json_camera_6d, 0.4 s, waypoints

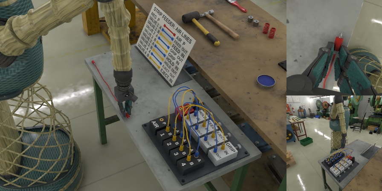R -87 72 1788, 1 74 67, -90 29 -31, 14. Base. Camera 2052, 0 -73 -69
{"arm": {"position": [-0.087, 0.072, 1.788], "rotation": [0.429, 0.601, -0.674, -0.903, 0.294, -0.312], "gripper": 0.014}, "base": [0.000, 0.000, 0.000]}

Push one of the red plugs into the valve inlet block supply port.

{"arm": {"position": [-0.054, 0.044, 1.733], "rotation": [0.094, 0.781, -0.618, -0.989, 0.143, 0.030], "gripper": 0.000}, "base": [0.000, 0.000, 0.000]}
